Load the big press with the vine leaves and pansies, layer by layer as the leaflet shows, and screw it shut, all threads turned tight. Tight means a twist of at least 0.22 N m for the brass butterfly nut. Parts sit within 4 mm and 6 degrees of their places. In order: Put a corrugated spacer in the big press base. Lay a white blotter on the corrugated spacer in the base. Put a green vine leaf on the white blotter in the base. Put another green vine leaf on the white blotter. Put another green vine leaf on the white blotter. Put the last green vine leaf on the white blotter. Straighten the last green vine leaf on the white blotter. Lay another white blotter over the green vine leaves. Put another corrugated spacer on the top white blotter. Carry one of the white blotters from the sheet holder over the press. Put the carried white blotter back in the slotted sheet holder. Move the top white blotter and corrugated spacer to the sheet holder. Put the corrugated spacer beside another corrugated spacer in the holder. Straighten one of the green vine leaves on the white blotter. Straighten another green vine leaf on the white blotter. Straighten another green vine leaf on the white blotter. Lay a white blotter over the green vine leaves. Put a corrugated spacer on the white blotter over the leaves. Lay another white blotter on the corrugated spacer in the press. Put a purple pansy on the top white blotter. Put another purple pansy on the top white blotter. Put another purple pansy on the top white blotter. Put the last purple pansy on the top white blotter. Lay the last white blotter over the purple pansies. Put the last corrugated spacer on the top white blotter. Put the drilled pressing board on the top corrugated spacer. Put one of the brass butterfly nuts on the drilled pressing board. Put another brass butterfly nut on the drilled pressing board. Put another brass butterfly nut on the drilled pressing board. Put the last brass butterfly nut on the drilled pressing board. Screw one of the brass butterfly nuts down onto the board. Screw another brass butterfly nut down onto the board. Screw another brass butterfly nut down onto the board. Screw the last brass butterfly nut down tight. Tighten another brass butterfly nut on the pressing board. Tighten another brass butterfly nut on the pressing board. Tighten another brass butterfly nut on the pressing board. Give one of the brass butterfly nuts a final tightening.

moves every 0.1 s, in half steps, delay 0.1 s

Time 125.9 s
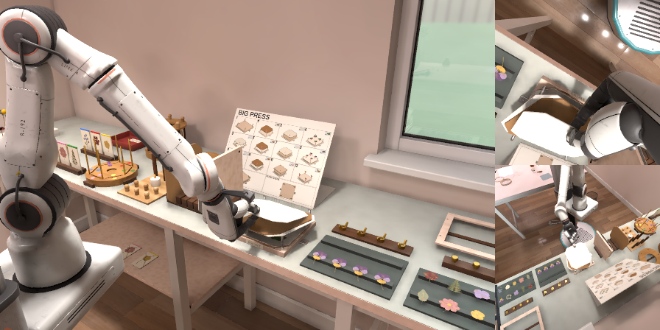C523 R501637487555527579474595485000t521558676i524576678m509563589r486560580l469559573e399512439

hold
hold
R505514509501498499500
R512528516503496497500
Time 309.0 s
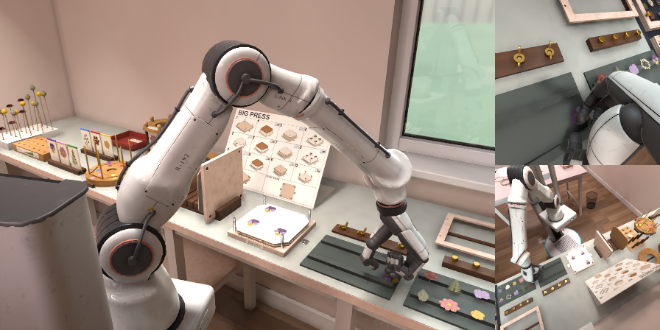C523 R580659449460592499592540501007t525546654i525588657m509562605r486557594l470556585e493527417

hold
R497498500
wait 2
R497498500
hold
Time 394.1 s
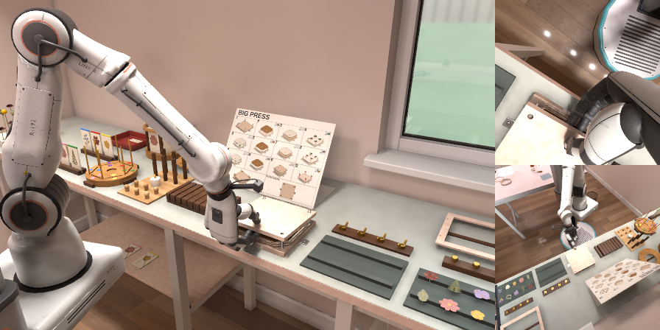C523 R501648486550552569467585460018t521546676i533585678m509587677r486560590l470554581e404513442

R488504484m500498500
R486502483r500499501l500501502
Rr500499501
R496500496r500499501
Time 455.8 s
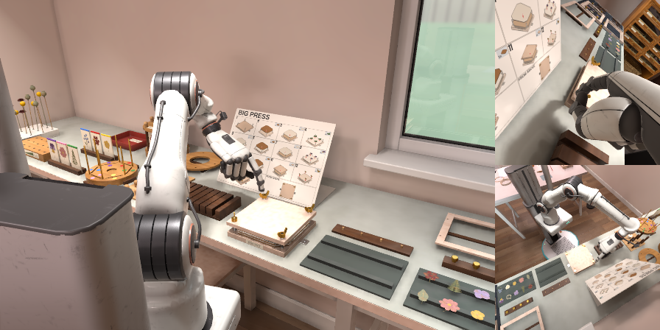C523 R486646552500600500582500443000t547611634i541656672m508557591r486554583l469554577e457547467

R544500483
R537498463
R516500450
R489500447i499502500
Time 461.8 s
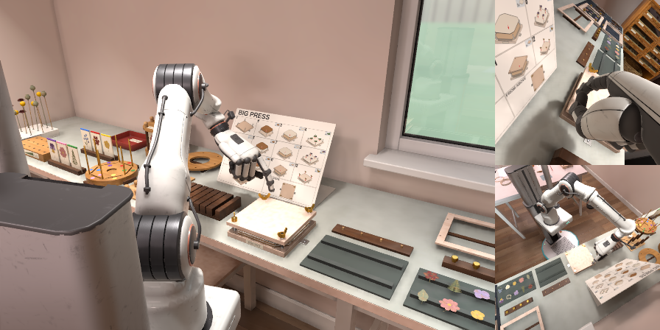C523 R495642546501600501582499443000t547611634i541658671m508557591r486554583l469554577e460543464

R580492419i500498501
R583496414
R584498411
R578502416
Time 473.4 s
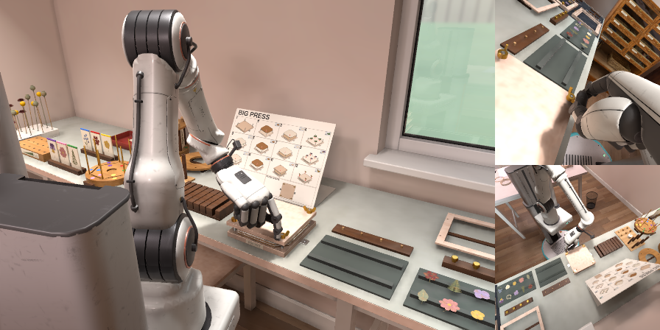C523 R500648483504600500580497440000t547611634i541644676m508557591r486554583l469554577e461515424

R461500517i501508497
R472496534i496500500
R492496538i496496502
R507496534i497495502
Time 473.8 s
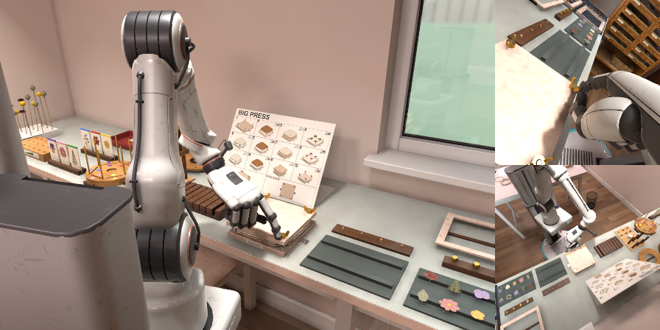C523 R494649487502600500581499442000t547611634i542661670m508557591r486554583l469554577e459515424

R512496524i499495502
R509496516i502495502
hold
Ri503499501
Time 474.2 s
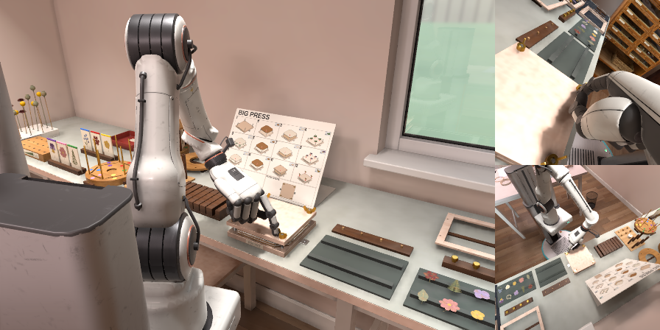C523 R495648491501600500581499442000t547611634i539655673m508557591r486554583l469554577e459516428

Ri503500500
R501492499
R499476499i503500499
R502464493503504500500i503501499
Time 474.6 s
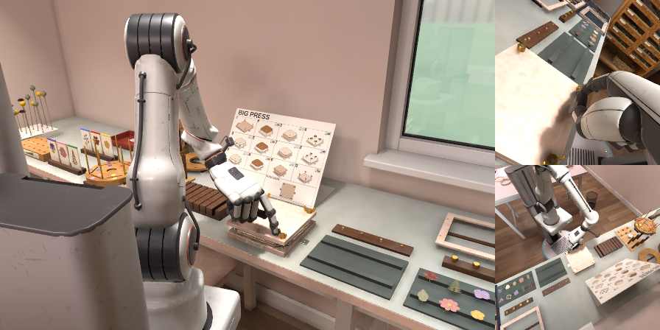C523 R494648491501600501582500442000t547611634i540654673m508557591r486554583l469554577e459516427

R519460482503516500500i503502499
R539468472500532500500i500502500
R556478464499548501500i499501500
R561490459499554501500i498500500
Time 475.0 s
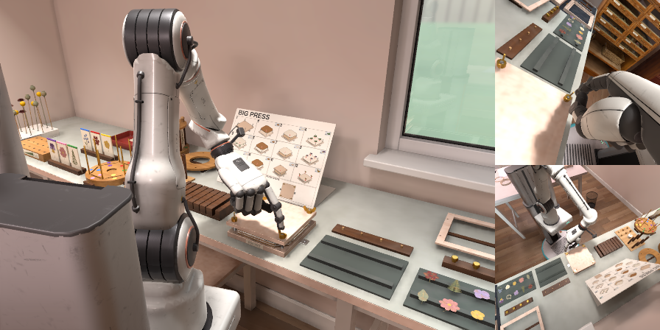C523 R500639487501600502570501429000t547611634i543656672m508557591r486554583l469554577e461514422

R555494462500550500500
R545494469500540500500
R533496477499528499500
R522496485499518499500
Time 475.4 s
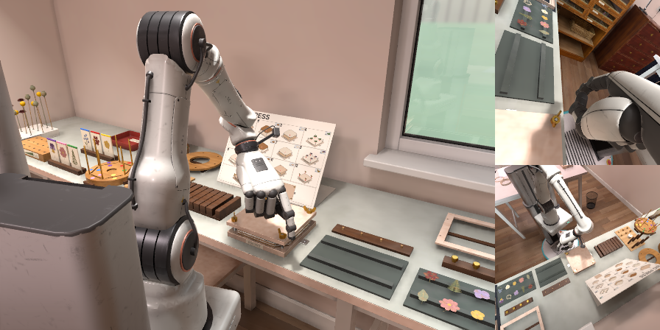C523 R511638480500600502543502410000t547611634i541656672m508557591r486554583l469554577e466515424

R509498492
hold
hold
hold
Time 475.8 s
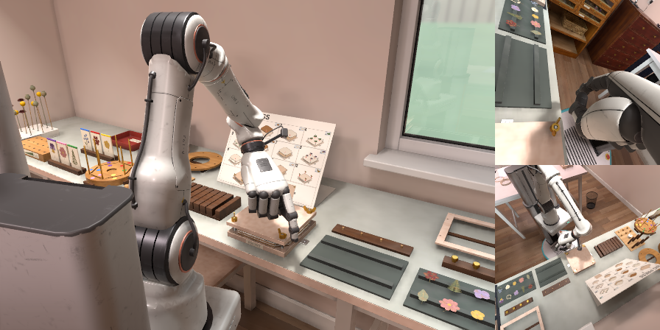C523 R513638479501600502538501407000t547611634i541656672m508557591r486554583l469554577e468516425

hold
R499500499
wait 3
Rt505503500i500507497m500498507r500499501
Rt519512496i499523488m500503542r501494517l501498505
Rt528522488i498532481m499556585r498520568l497504541
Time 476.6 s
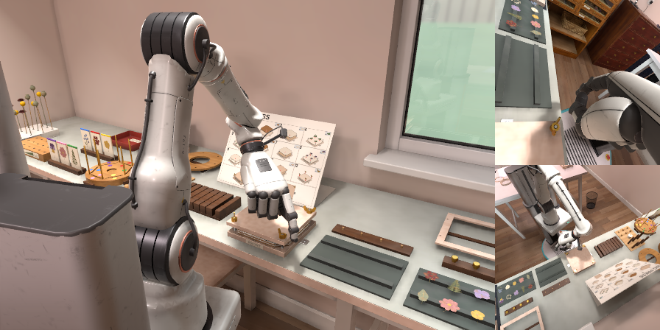C523 R513638479501600501538501407000t548611634i541657672m508556592r486554583l469554577e468516425

Rt526528477i497533476m498640562r491593585l483548570
Rt516525473i497521482m499648516r489655534l474606549
Rt504516481m500597475r492631487l478610507
Rt500510486i500507493r497564467l487567479
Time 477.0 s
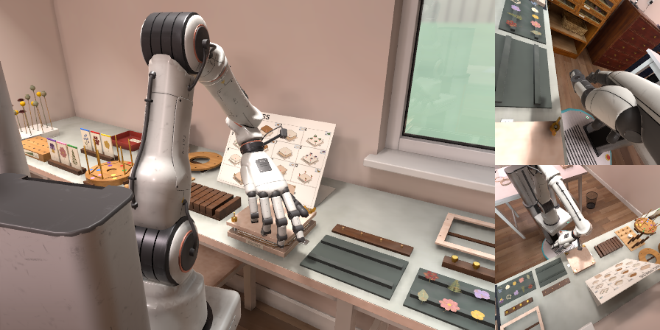C523 R513638479501600501538501407026t581640614i538695647m506679674r478640674l456600649e468516425

Rt500499501i496494506m500496502r500512489l500519486
Rt500480513i488452533m499451522r501475517l502494503
Rt489458522i486404540m500382506r505401525l508447519
Rt472441514i492386524m502371456r509362479l519400494
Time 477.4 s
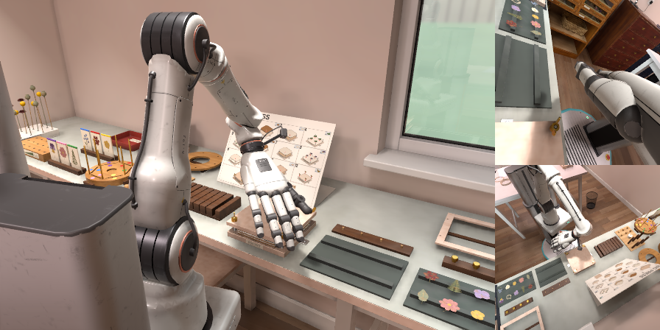C523 R513638479501600501538501407026t580643610i532687654m506693665r476698647l445664631e468516425

Rt455435496i499416502m503413436r509390431l520405458
Rt465455494i502457493m503470451r505453436l506445440
Rt481477492i501486496m501495484l506486459
Rt492495496i501495499r501500491l505500485
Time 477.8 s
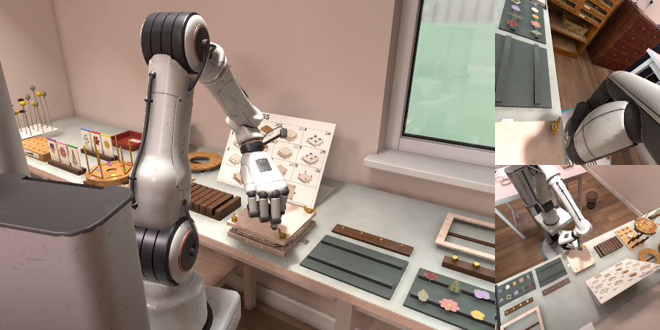C523 R513638479501600501538501407000t539571618i524572678m508563616r485557603l464555601e468516425

Rt496497497i500496499m500500493l502500496
R502514496t498497499i500498500r500500495
R503530494t498498499i499500500l501500499
R504538493497502500500i500502501
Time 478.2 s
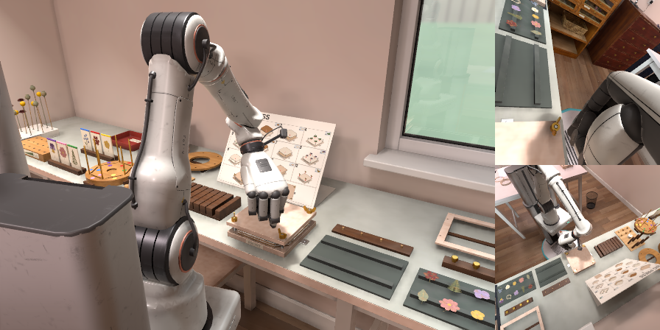C523 R513639479501600501538501407000t531564614i525566676m509562607r486557595l468555585e468516425

R504534496t499500500
R507522507500500500500
R508506520501504499500
R509498524501530499500
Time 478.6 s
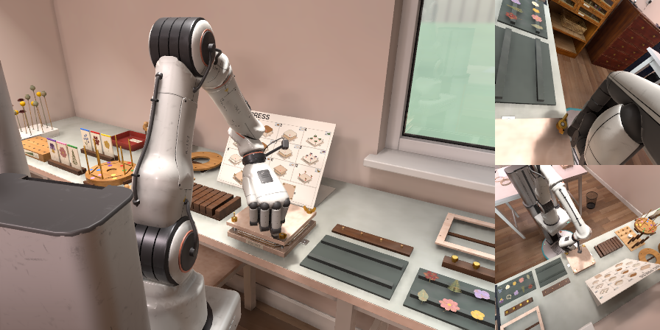C523 R514646479501600500537500407000t530563614i525567677m509562606r486557594l469555585e470518430

R511496520500560500500
R516498518501576501500
R519498515501574501500
R514498509501548501500
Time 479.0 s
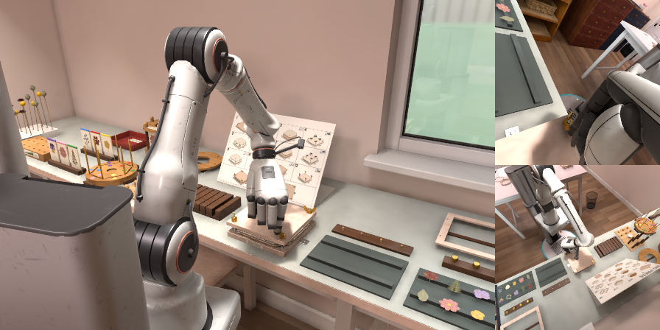C523 R516646483502600500501500400000t530563614i525568677m509562606r486557594l469555585e476523438

R507498502501518501500
Ri499500500
R500498497
R501498499500506500500
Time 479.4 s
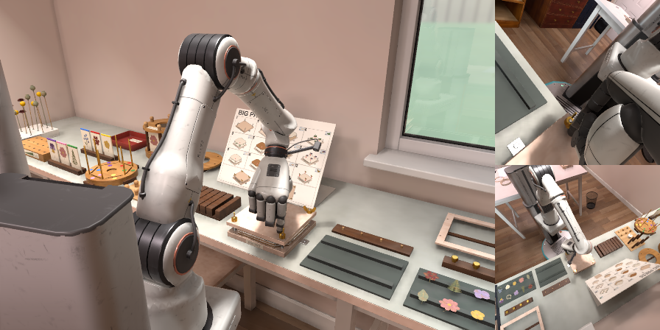C523 R518646485501600500479500402000t530563614i525567677m509562606r486557594l469555585e480526440

R509500497500544500500
R517500498500580500500
R516500496500566500500
hold
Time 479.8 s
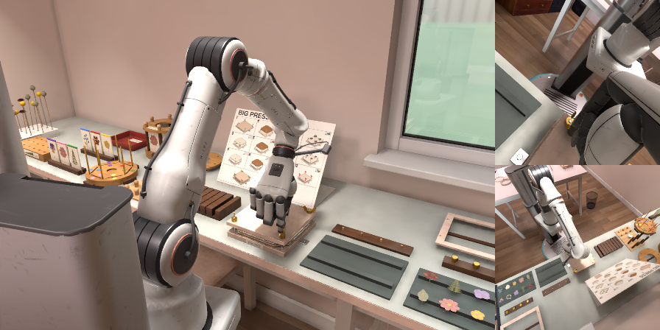C523 R520646485502600499450500413000t530563614i524567677m509562606r486557594l469555585e485528441

Ri499501500
hold
R501500499500506500500
R509498495500542500500
